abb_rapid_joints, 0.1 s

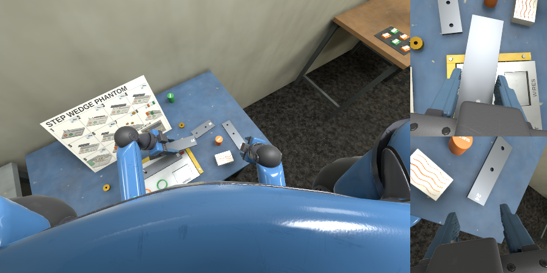R joints 0 -34 141 0 -79 -66, 329 -215 123, 48 0 -88, 80 -40 44, 61. L joints 1 -13 125 34 -103 -68, 372 102 121, 12 -54 -83, -98 -21 0, 50. Torso joints 768. Base. Head -7 66. Camera 91 -5 821, 40 -5 -91, -12 -99 0
T_ROB_R: MoveAbsJ [0.2,-34.0,141.3,0.1,-78.8,-66.3], vmax, fine, tool0;
T_ROB_R: g_MoveTo 60.8;
T_ROB_L: MoveAbsJ [1.2,-12.5,125.1,33.7,-102.8,-68.3], vmax, fine, tool0;
T_ROB_L: g_MoveTo 49.8;
Set_torso [768.2];
Set_base [0.0,0.0,0.0];
Set_head [-6.8,65.9];

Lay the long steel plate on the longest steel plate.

T_ROB_R: MoveAbsJ [1.2,-34.0,141.1,0.7,-78.6,-67.3], vmax, fine, tool0;
T_ROB_L: MoveAbsJ [0.8,-12.4,125.4,33.6,-102.8,-67.8], vmax, fine, tool0;
T_ROB_L: g_MoveTo 39.8;
Set_base [-16.0,22.3,5.6];
Set_head [-6.9,65.8];
